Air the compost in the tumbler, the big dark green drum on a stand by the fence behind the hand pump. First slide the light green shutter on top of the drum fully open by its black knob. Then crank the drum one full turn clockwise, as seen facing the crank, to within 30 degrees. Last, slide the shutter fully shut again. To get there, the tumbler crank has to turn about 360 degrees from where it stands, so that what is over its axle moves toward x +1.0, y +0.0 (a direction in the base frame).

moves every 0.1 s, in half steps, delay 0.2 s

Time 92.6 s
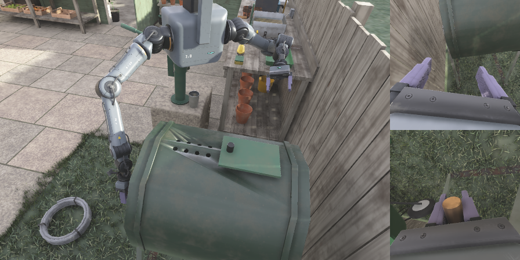C542 R423769404497594465521535591030e411642470 L616654497487552416411532533094e633650622

R501502509
R503502519
R508500540502500501500
R512496561e473476509
R518486585502500501500
R520474601503500499500
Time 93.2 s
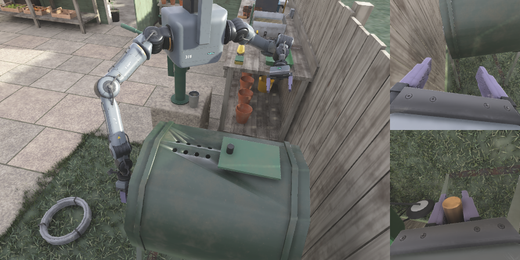C542 R424769408497594467521533592030e408640470 L616654496487552415411532533094e633650621

R523460604503500499500
R521448599502500501500
R518434589
R516424578502500501500
R513416565
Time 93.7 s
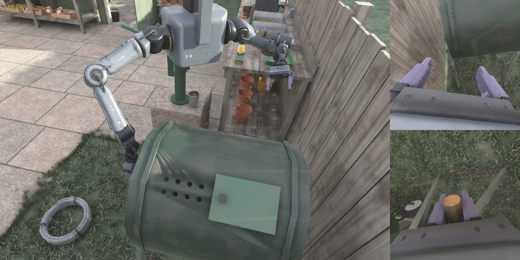C542 R430757433497595470521530593030e394629479 L616654497487552415411532534094e633650622

R509410553
R507402542
R505398530
R502396516496500500500
R499394502491500501500
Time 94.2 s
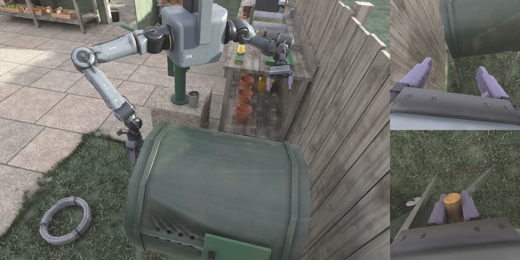C542 R433731447497596472521528594030e381618493 L616654497487552416411532534094e633650622

R496392490491500501500
R494394478493500501500
R490402466493500501500
R487408456491500501500e493496519
R486412443487500501500e496500509
